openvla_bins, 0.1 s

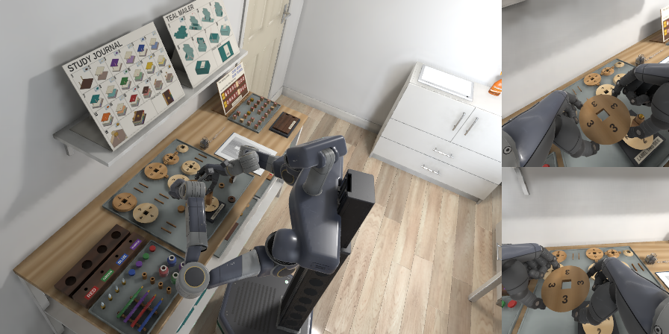R -203 77 1487, -56 79 24, -65 -60 46, 41, tips 14 9 124, 15 86 125, 6 43 72, -10 41 64, -22 39 58. L -257 113 1444, 7 49 87, 77 52 -36, 41, tips 15 -8 124, 15 -84 125, 6 -44 72, -10 -40 64, -22 -39 58. Base. Camera 1321, 15 -69 -70

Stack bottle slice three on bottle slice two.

141 123 136 128 129 129 105 128 128 128 128 128 128 128 128 128 128 128 128 128 128 128 140 123 136 128 129 129 106 128 128 128 128 128 128 128 128 128 128 128 128 128 128 128 128 128 128
